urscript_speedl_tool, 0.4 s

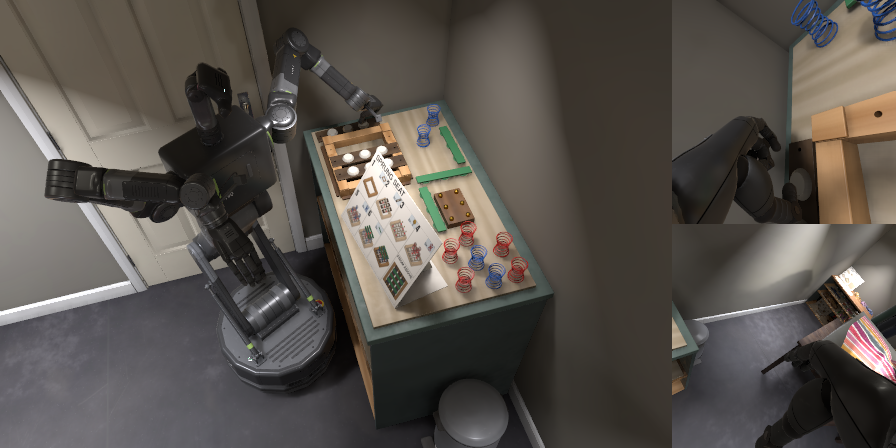R -308 1143 783, 0 100 0, 66 0 -75, 96, tips 15 -12 123, 21 106 124, 4 106 125, -13 107 122, -28 104 102. L 14 1541 1728, -22 95 22, -71 0 -71, 28, tips 16 -17 107, 16 -76 108, 6 -43 74, -10 -40 66, -22 -39 59. Base. Camera 1607, -6 79 61, 100 8 0

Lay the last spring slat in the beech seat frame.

speedl(in_tool([0.001, 0.001, 0.000, 0.00, 0.00, 0.00]), a=5) # right
rq_move(0) # right
set_thumb([0.000, 0.000, 0.000]) # right
set_index([0.000, 0.000, 0.000]) # right
set_middle([0.000, 0.000, 0.000]) # right
set_ring([0.000, 0.000, 0.000]) # right
set_little([0.000, 0.000, 0.000]) # right
speedl(in_tool([-0.043, 0.019, 0.033, 0.02, -0.08, 0.10]), a=5) # left
rq_move(182) # left
set_thumb([0.000, -0.002, -0.004]) # left
set_index([-0.002, -0.004, 0.002]) # left
set_middle([0.000, -0.003, 0.000]) # left
set_ring([0.000, 0.000, 0.002]) # left
set_little([0.002, -0.001, 0.001]) # left
set_base([0.000, 0.000, 0.000])
